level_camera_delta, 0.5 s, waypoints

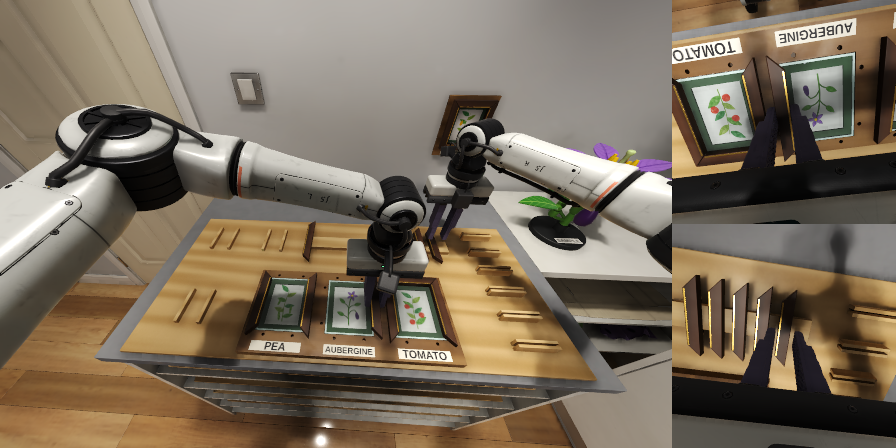R 272 429 422, 0 100 0, 100 0 -6, 25. L 83 447 241, 0 100 0, -100 0 5, 19. Base. Head 3 43. Camera 501, 0 68 73, 100 0 0

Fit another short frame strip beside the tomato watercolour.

R500530500500499500500 L501509500500500500489 B500500500
